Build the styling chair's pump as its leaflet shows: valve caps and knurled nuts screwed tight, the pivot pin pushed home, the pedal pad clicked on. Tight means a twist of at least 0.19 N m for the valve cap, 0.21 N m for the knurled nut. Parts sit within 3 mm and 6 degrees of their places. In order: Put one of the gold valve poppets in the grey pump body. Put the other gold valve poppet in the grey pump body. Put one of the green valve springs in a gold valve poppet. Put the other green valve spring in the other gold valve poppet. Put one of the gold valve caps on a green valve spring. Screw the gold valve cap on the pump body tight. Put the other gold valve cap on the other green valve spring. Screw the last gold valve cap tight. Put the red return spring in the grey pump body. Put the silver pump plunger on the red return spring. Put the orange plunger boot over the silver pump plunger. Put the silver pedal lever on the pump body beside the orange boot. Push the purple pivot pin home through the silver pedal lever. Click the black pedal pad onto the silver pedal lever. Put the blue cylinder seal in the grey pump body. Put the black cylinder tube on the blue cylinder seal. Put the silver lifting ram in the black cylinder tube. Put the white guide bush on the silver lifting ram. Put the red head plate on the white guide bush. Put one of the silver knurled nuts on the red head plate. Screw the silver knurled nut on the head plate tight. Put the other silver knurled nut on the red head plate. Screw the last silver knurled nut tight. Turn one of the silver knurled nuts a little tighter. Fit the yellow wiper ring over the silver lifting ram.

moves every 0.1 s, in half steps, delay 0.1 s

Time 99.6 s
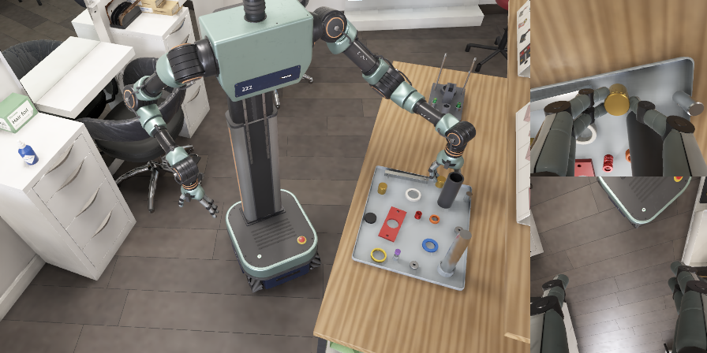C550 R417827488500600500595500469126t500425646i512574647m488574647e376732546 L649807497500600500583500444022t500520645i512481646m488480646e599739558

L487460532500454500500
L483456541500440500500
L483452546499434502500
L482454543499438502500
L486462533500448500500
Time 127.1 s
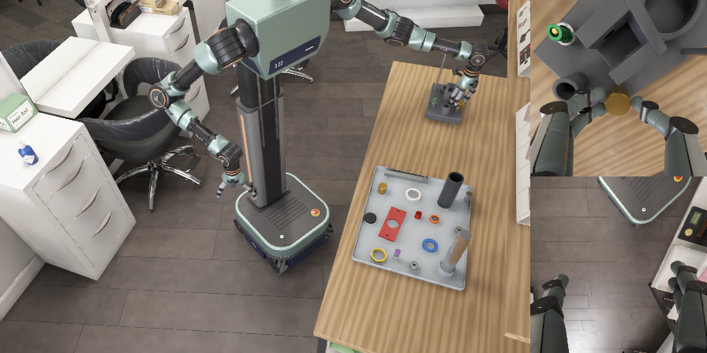C550 R455827503500600500600500497126t500425646i512574647m488574647e400732547 L694803598500600499583501555032t500526646i512476646m488476647e620727620

L496498502500384500500t500495500i500505500m500506500
L496496502500386500500i500505500
L497496501500408500500t500494500
L497498501500452500500t500494500i500505500
L497498501500508500500t500497499i500501500m500503499
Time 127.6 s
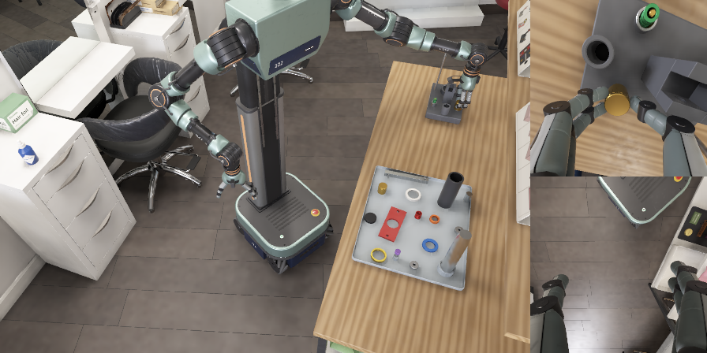C550 R455827503500600500600500497126t500425646i512574647m488574647e400732547 L694803598500600500505500600025t500522646i512479647m488479647e620728621

L499498502500564500500t500493497i500505498m500507497
L500498500500598500500t500488495i500508497m500511496
L498498499500612500500t500487495i500510496m500512496
L498498499500614500500
L498498499500614500500i500509497
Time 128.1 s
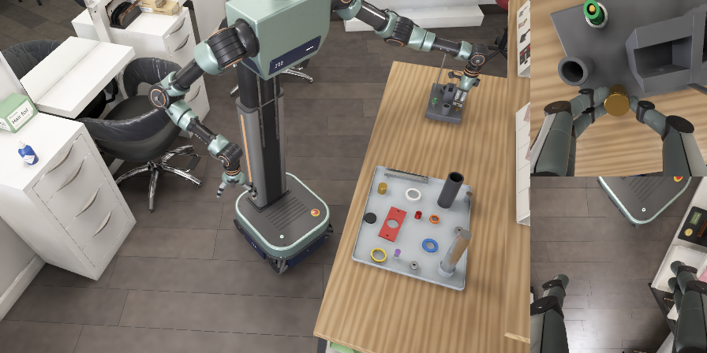C550 R455827503500600500600500497126t500425646i512574647m488574647e400732547 L694803598499600500569501573022t500520645i512481646m488481646e620728620

L498496499500616500500
L498496499500616500500
L498498499500606500500t500490497i500507498m500508498
L497496498501566498500t500497499i500502499m500503499
L497496501501514498500t500501500i500499500m500499500
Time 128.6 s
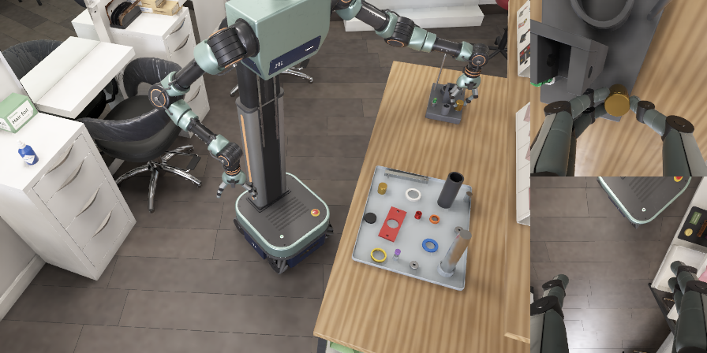C550 R455827503500600500600500497126t500425646i512574647m488574647e400732547 L694803597499600500598501482022t500520645i512481646m488480647e620727619

L497498501498456499500t500502500i500498500m500498500
L497498501498412499500t500503500i500497500m500497500
L498498503500390500500t500504500i500496500m500496500
L498496503500388500500
L496496502500386500500i500498500
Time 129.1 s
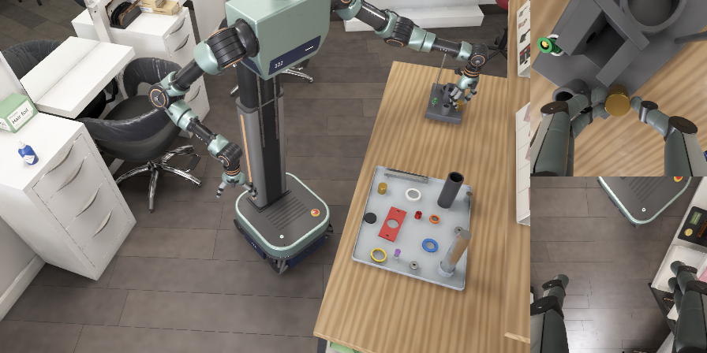C550 R455827503500600500600500497126t500425646i512574647m488574647e400732547 L694803597500600500591500541030t500525646i512477646m488477647e620728620

L496498502500388500500t500498500i500501501m500502500
L496498502500386500500t500495500i500504501m500505500
L497496501500388500500t500495500i500504500
L497496501500418500500t500495500i500506500m500505500
L497496501498460499500t500499500i500503500m500503500
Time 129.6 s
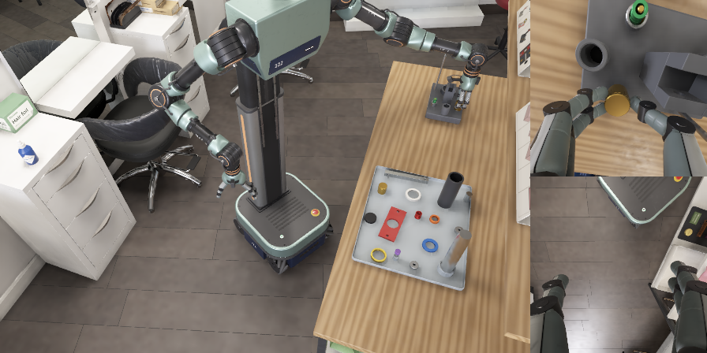C550 R455827503500600500600500497126t500425646i512574647m488574647e400732547 L694803598500600500513500599026t500522646i512479647m488479647e620728620

Lt500494498i500504499m500504499
L497498501500500500500t500489496i500507497m500508497
Lt500486494i500510496m500511496
L497498501t500487495
L497498501500530500500t500486495
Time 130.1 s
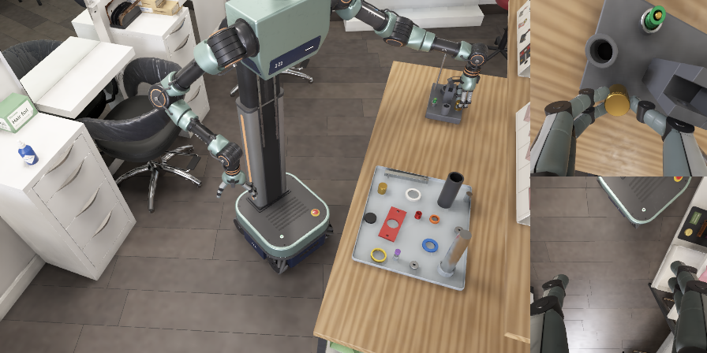C550 R455827503500600500600500497126t500425646i512574647m488574647e400732547 L694803598500600500504500600022t500520645i512481646m488480647e620728621

L497496501500574500500
L500496500500602500500
L500498500500610500500
L498496499501614498500
L498496499501612498500
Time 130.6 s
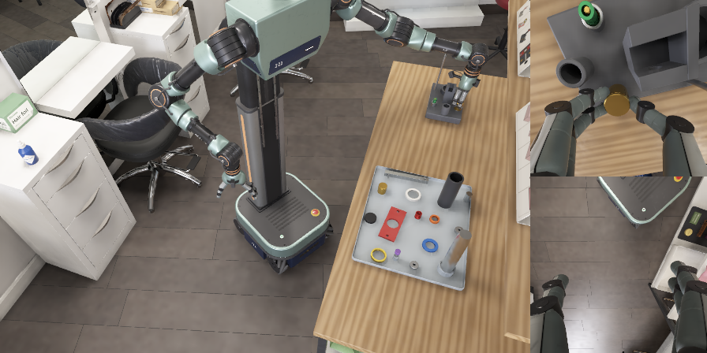C550 R455827503500600500600500497126t500425646i512574647m488574647e400732547 L694803598499600500572501569022t500520645i512481646m488480647e620727620

L498498499500612500500
L498496499500614500500
L497496498500600500500t500491497i500506498m500507498
L497498498500558500500t500498500i500502500m500502500
L497496501500504500500t500501500i500499500m500499500
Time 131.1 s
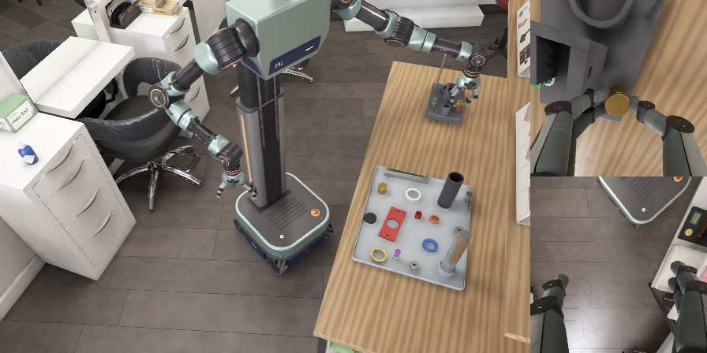C550 R455827503500600500600500497126t500425646i512574647m488574647e400732547 L694803597499600500598501481022t500520645i512481646m488480647e620728619

L497496501500446500500t500502500i500498500m500497500
L496498502500406500500t500503500i500496500m500496500
L496498502500390500500t500503500i500496500m500496500
L498498503500386500500
L498498503501386498500
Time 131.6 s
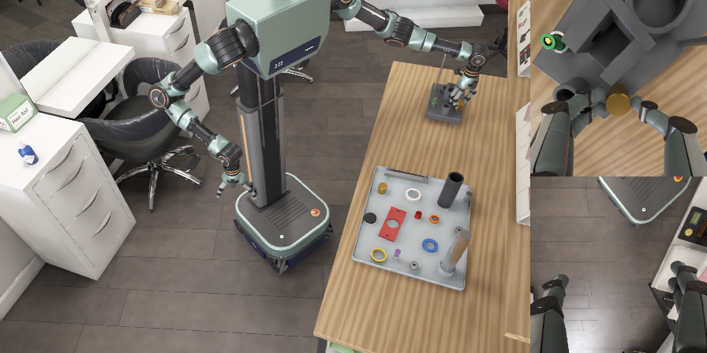C550 R455827503500600500600500497126t500425646i512574647m488574647e400732547 L694803597499600500589501545031t500525646i512477647m488476647e620728620

L496496502501386498500t500496500i500504500m500504500
L496496502498388499500t500494500i500505500m500506500
L497496501498392499500i500505500
L497498501500424500500t500495500i500505500m500506500
L497498501500468500500t500497499i500502499m500503499
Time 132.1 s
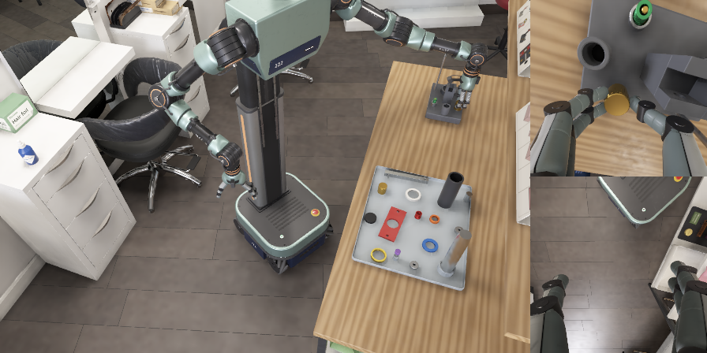C550 R455827503500600500600500497126t500425646i512574647m488574647e400732547 L694803598500600500510500600025t500521646i512479647m488479647e619728621

Lt500492497i500505498m500506498
Lt500487495i500508497m500509496
L497498501500504500500t500485494i500511497m500512496
L497498501500538500500t500479491i500515495m500516494
L498498499500582500500t500479491i500516494m500517494
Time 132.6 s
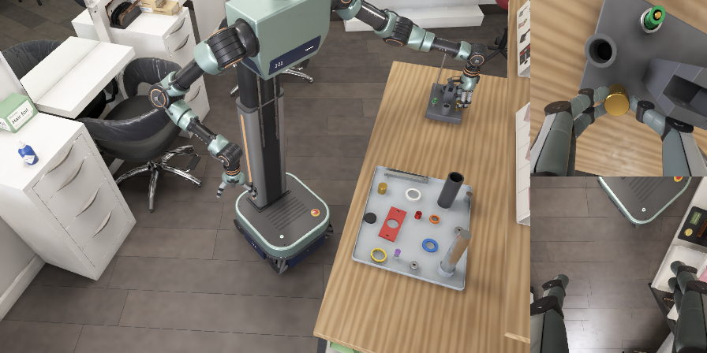C550 R455827503500600500600500497126t500425646i512574647m488574647e400732547 L694803598500600500507500600022t500520645i512481646m488480647e619728621

L498498499500608500500t500479491i500516494
L498496499500612500500
L498496499500614500500
L498496499500612500500
L498496499500612500500
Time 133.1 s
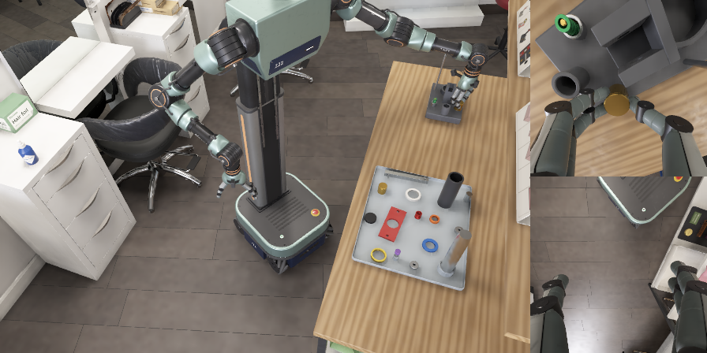C550 R455827503500600500600500497126t500425646i512574647m488574647e400732547 L694803598499600500587501550021t500519645i512481646m488481646e620728620

L497496498500614500500
L497496498501590498500t500488495i500509497m500509497
L497496501501552498500t500499500i500501500m500501500
L496496502500488500500t500501500i500499500m500497500
Lt500502500i500499500m500496500
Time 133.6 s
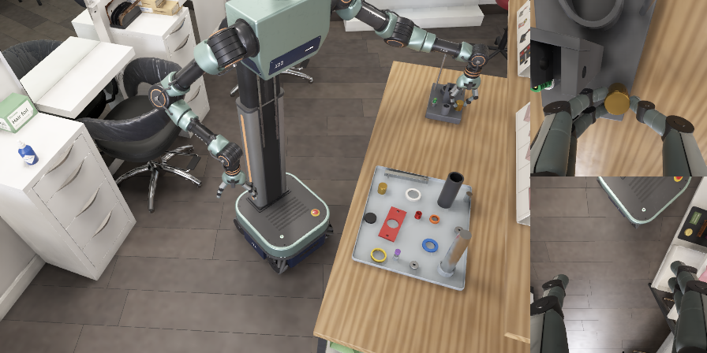C550 R455827503500600500600500497126t500425646i512574647m488574647e400732547 L694803597500600500598500480023t500521646i512479647m488481647e620728619

Lt500503500i500497500m500495500
Lt500504500i500496500m500495500
Lt500504500
L498498499
hold
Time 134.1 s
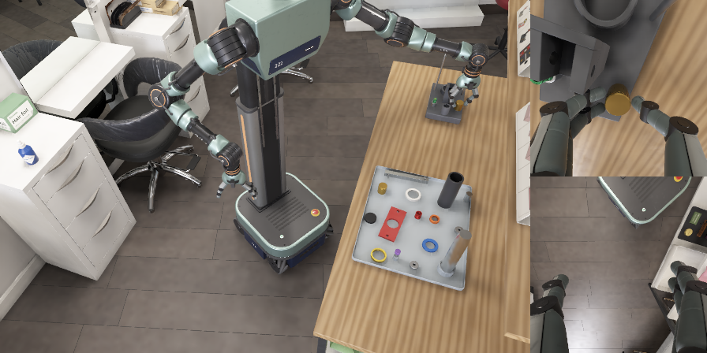C550 R455827503500600500600500497126t500425646i512574647m488574647e400732547 L694803597499600500599501490033t500526646i512475647m488475647e620727619

hold
L497498501500494500500
L499496502498456499500
L498496503499422497500
L498496503501440498500
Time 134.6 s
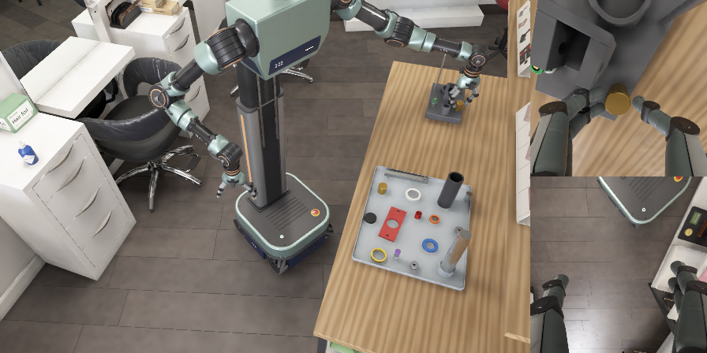C550 R455827503500600500600500497126t500425646i512574647m488574647e400732547 L694803597500600500599500511035t500527646i512475647m488475647e620727619

L499498502500476500500
hold
hold
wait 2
Lt500494500i500505500m500505500
hold
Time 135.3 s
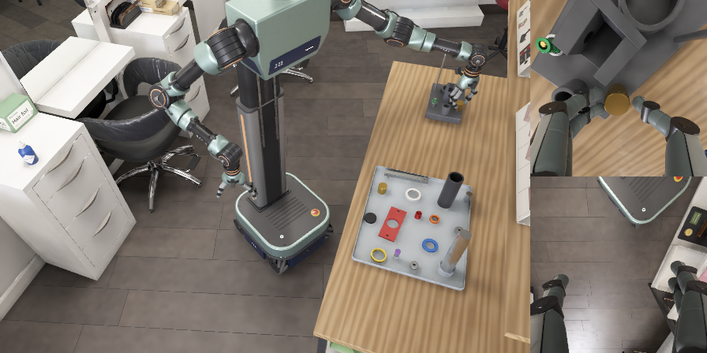C550 R455827503500600500600500497126t500425646i512574647m488574647e400732547 L695803597500600500595500530035t500527646i512475647m488475647e620728620

Lt500494500i500505500m500505500
Lt500494500i500505500m500505500
Lt500499500i500500499m500502500
Lt500489496i500508498m500507498
Lt500480491i500515494m500514494
Lt500473487i500521492m500520492
L497496501500504500500
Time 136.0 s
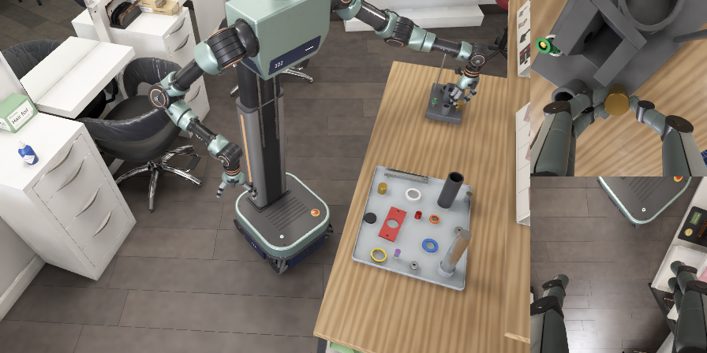C550 R455827503500600500600500497126t500425646i512574647m488574647e400732547 L695803597500600500595500530022t500520646i512480646m488480646e620728620

L497496501500512500500i500521492m500520492
L497496501500518500500
L497496501500518500500
L497496501501516498500
L497496501501512498500
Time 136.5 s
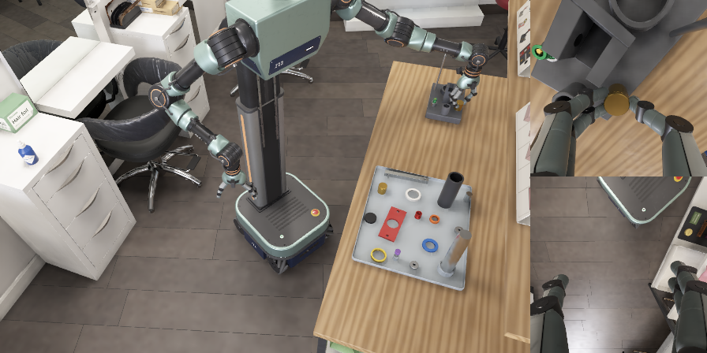C550 R455827503500600500600500497126t500425646i512574647m488574647e400732547 L695803597500600500598500520021t500519645i512480646m488481646e620727619

L496496502498508499500
L496496502498506499500m500518493
L496496502500506500500
L496496502500506500500
L498496503500510500500
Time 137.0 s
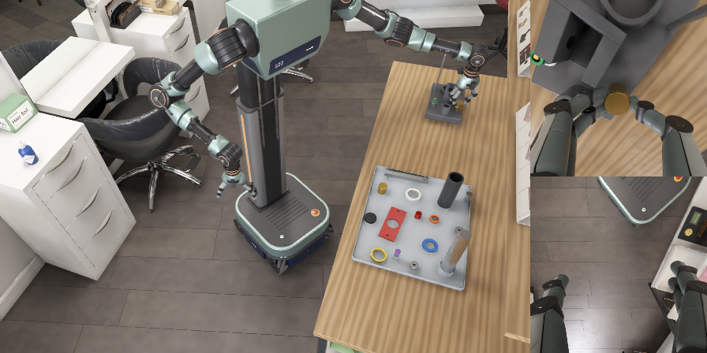C550 R455827503500600500600500497126t500425646i512574647m488574647e400732547 L695803597500600499599500513021t500519645i512480646m488482646e620728620

L498496503500514500500
L498496503500518500500
L498496503501518498500
L498496503501516498500
L497496505500512500500m500515494
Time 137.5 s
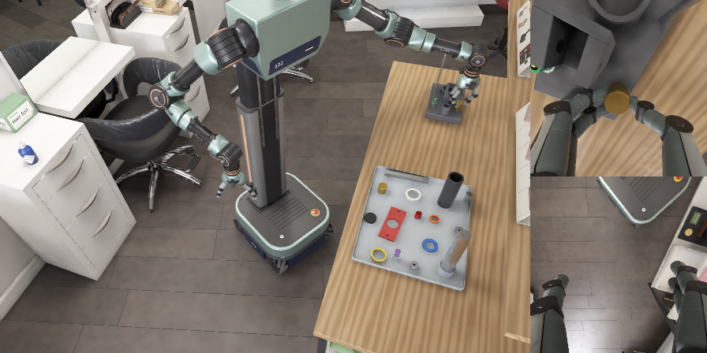C550 R455827503500600500600500497126t500425646i512574647m488574647e400732547 L694803597500600499600500501020t500519645i512480646m488483646e620728620

L497498501500500500500
hold
hold
hold
hold
hold
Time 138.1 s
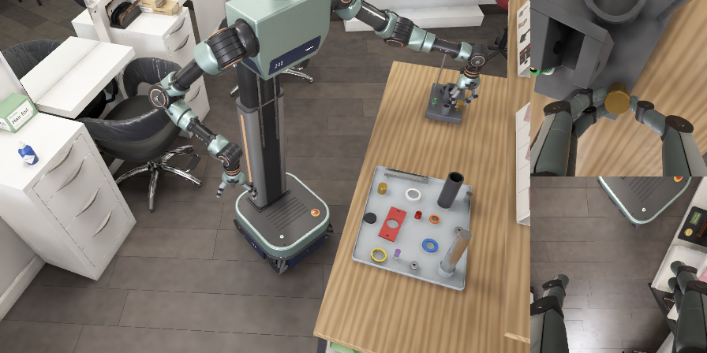C550 R455827503500600500600500497126t500425646i512574647m488574647e400732547 L694803597500600499600500499020t500519645i512480646m488483646e620728620

Lt500488496i500510497m500507498
L496496502500500500500t500501500i500500501m500499500
Lt500502500i500499500m500498500
L499494502500502500500t500502500i500497500m500497500
L499478502t500503500i500496500m500497500
L498458499t500504500i500495500m500495500
L496450500500502500500t500504500i500497500m500495500
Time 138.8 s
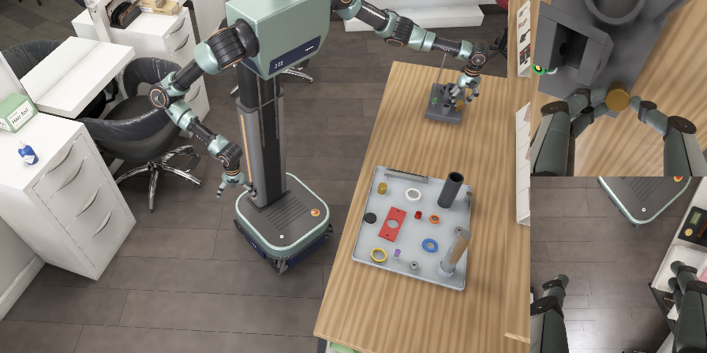C550 R455827503500600500600500497126t500425646i512574647m488574647e400732547 L694800597500600500600500499028t500523646i512476647m488479646e620728620

L490456497500504500500t500503500m500495501
L476472486500506500500t500502500
L457492471500510500500m500498500
L438504455500512500500t500501500
L422508444500514500500
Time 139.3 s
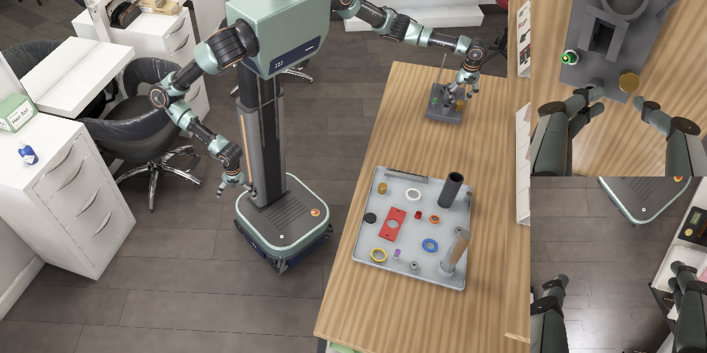C550 R455827503500600500600500497126t500425646i512574647m488574647e400732547 L688793592501600500600499493036t500527646i512474647m488474647e618728628

L413510439499516502500
L417510443499516502500
L435508453499512502500
L453506466499510502500
L477502484
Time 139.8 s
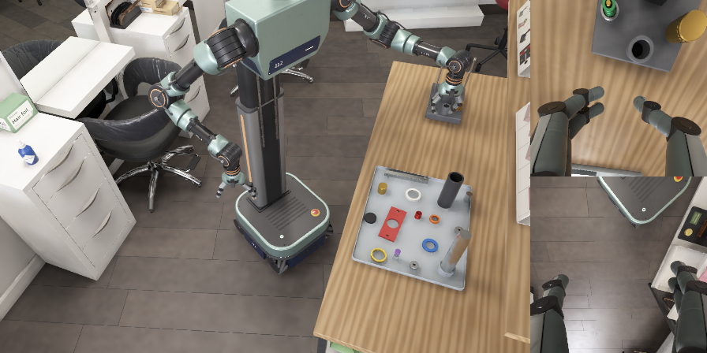C550 R455827503500600500600500497126t500425646i512574647m488574647e400732547 L669796578500600500598500480037t500528646i512474647m488474646e610736631

hold
L497498501
hold
B500499499
B498493492
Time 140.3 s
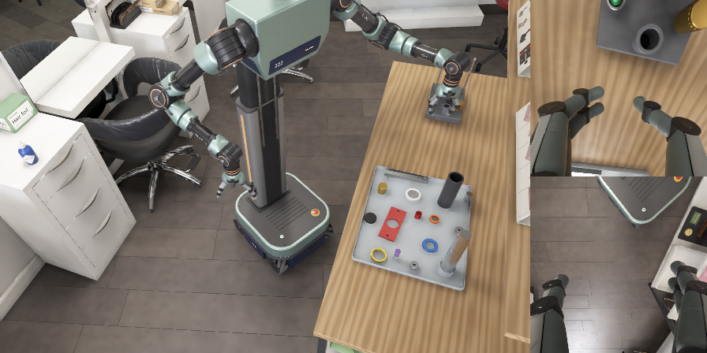C550 R455827503500600500600500497126t500425646i512574647m488574647e400732547 L667797576500600500598500479037t500528646i512474647m488474646e609737631

B495481478
B492467463
L489490496 B489455450
B486447440
B484441433
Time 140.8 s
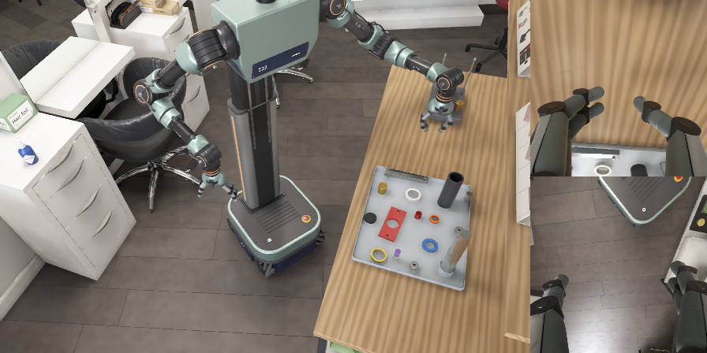C550 R431827503499600500599501485126t500425646i512574647m488574647e384732551 L650797550500600500594500467037t500528646i512474647m488474646e601737615

B483440432
B484442434
B485447439
B488456449
B491468463
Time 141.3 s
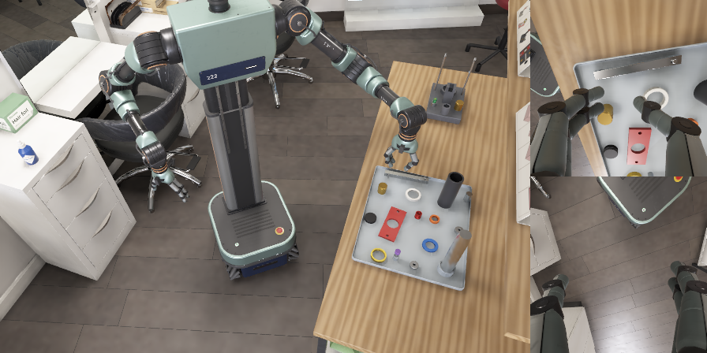C550 R382827511500600500592500462126t500425646i512574647m488574647e349732570 L606796504500600500584500445037t500528646i512474647m488474646e574737578

B495481478
hold
hold
hold
hold
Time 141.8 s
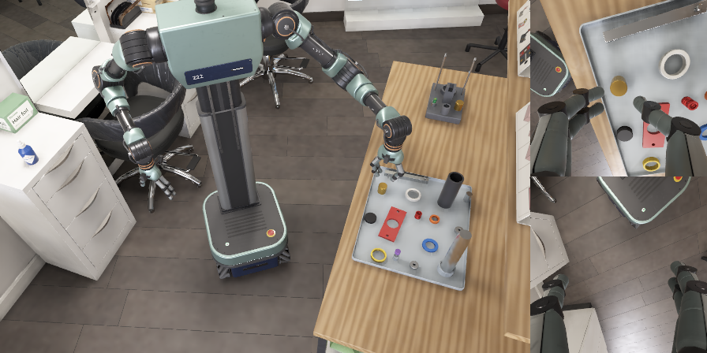C550 R373827515500600500590500457126t500425646i512574647m488574647e340732577 L596797496500600500581500441037t500528646i512474647m488474646e565737569

hold
hold
hold
hold
hold
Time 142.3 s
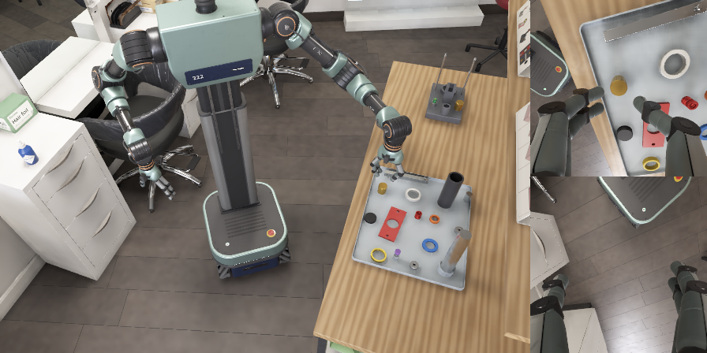C550 R372827514500600500590500457126t500425646i512574647m488574647e340732577 L596796496500600500581500441037t500528646i512474647m488474646e565737569

L501514498500508500500
L499528497500514500500
L498534496500516500500
L499530497500514500500
L499518497500510500500
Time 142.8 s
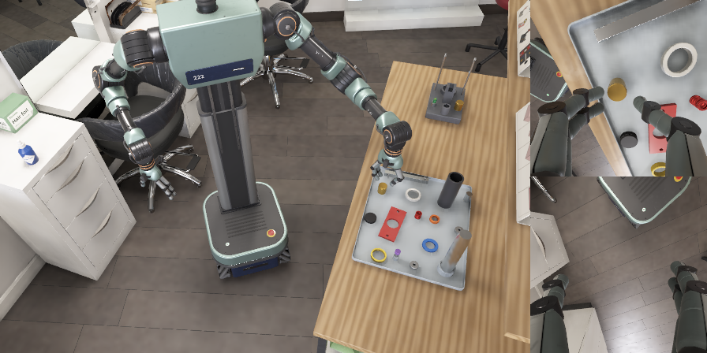C550 R373827514500600500590500457126t500425646i512574647m488574647e340732577 L596803495499600500575500434037t500528646i512474647m488474646e563739567

L500504500
hold
hold
L496514502
L496528502499500497500
